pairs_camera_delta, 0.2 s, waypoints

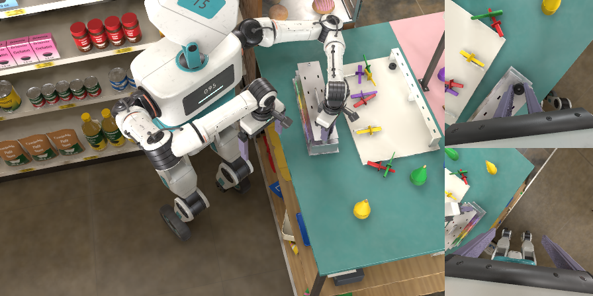R 120 -16 1579, 6 50 86, -76 58 -29, 128. L 378 -52 1869, 6 50 86, -59 72 -37, 27. Base. Camera 1728, -6 -50 -86

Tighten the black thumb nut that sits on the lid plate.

R: position x=+0 y=+0 z=+0 | L: position x=-1 y=+1 z=-1 rotation rx=+1.5 ry=+13.7 rz=+24.5 grip=-5 | base forward=+0 left=+0 turn_left=+0.0
